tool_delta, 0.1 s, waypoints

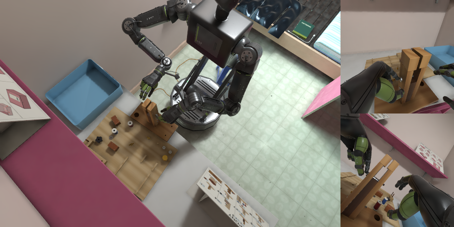R -129 1102 532, -44 65 -63, -37 -76 -53, 66, tips 15 6 125, 24 87 126, 6 88 126, -10 40 66, -21 39 60. L -48 1098 419, -55 79 27, 57 12 81, 15, tips 15 -25 124, 15 -68 126, 7 -43 74, -10 -40 66, -21 -39 59. Base. Camera 1261, 1 93 36, 100 -1 0

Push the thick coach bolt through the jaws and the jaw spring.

R500500500500501499501t500500500m500501500r500500500l500500500 L501500499490499493499t500500500i501501500m500500500r500500499l500500499 B500500500
